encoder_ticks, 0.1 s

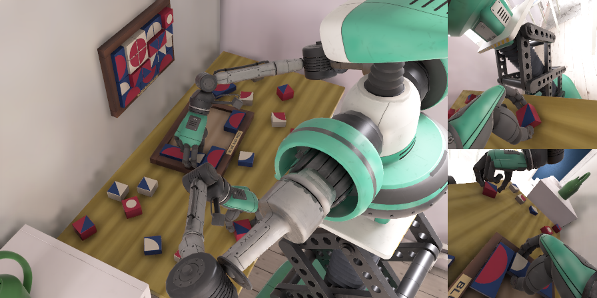R joints 67 15 -75 73 92 -66 -59, 470 81 36, 3 1 -100, -28 96 0, 42, tips 15 15 125, 24 71 125, 7 73 125, -10 43 56, -22 42 51. L joints 33 79 -57 133 100 -70 -86, 222 190 35, 0 0 -100, 63 78 0, 43, tips 15 -17 125, 24 -75 126, 7 -75 126, -10 -40 66, -21 -39 60. Torso joints 264. Base. Camera -163 788 1045, 42 -56 -72, -79 -61 1
2815,2219,1199,2882,3092,1303,1380,42,15,15,125,24,71,125,7,73,125,-10,43,56,-22,42,51,2426,2943,1404,3561,3189,1248,1069,43,15,-17,125,24,-75,126,7,-75,126,-10,-40,66,-21,-39,60,264,0,0,2048

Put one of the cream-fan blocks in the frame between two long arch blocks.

2821,2222,1202,2890,3092,1297,1387,51,15,11,125,24,80,125,7,79,125,-10,42,58,-22,42,52,2425,2942,1403,3560,3187,1250,1068,26,15,-19,125,24,-69,126,7,-71,126,-10,-40,66,-21,-39,60,264,0,0,2048
